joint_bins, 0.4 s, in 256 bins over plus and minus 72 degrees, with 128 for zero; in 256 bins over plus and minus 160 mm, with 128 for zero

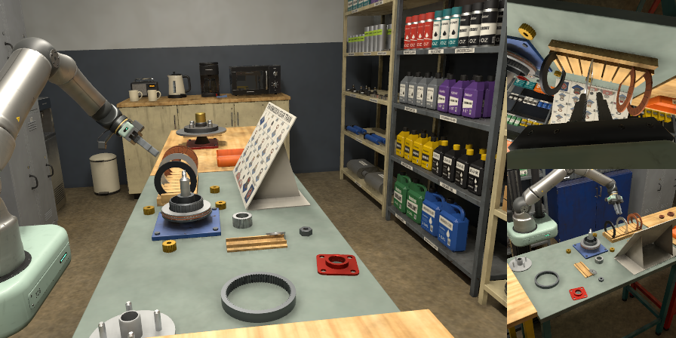R joints -83 51 -2 71 -51 72 94, 288 606 958, 74 -15 -65, -6 95 -30, 18. Torso joints 498. Base. Camera 474 -727 1247, 10 96 -26, 99 -11 -3

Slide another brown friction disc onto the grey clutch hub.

129 136 128 109 132 120 141 42 128 128 128 128
